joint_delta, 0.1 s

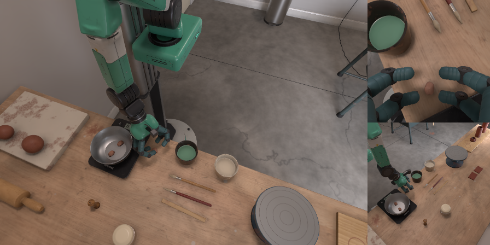R joints 85 45 131 -68 -25 98, 193 -403 50, 41 -18 -89, -41 -91 0, 30, tips 18 -26 131, 18 21 130, -18 21 130, -18 -21 130. Torso joints 914. Camera 402 -653 749, -19 48 -86, 93 37 0

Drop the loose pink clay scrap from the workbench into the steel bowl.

R500507499511498488501t500502499i500503500m500503501r500498501
